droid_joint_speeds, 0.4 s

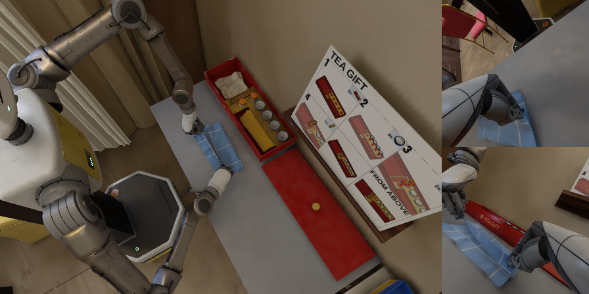R joints 2 51 -41 113 -24 -17 75, 545 -209 43, 44 35 -83, 79 29 54, 0, tips 17 41 135, 19 54 135, 7 48 68, -11 47 60. L joints 100 30 -136 97 -32 13 46, 544 21 43, 54 -13 -83, 79 42 45, 0, tips 17 -43 135, 18 -57 136, 7 -49 68, -11 -47 61. Torso joints 758. Base. Camera 405 -563 1169, 14 37 -92, 87 -48 -6

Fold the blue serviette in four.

[-0.18, -0.15, 0.13, -0.04, -0.15, 0.13, -0.06, 1.00, 0.000, 0.000, 0.000, 0.000, 0.000, 0.000, 0.000, 0.000, 0.000, 0.000, 0.000, 0.000, 0.06, -0.13, -0.16, 0.12, -0.04, -0.28, 0.13, 1.00, 0.000, 0.000, 0.000, 0.000, 0.000, 0.000, 0.000, 0.000, 0.000, 0.000, 0.000, 0.000, 0.000, 0.000, 0.000, 0.000]
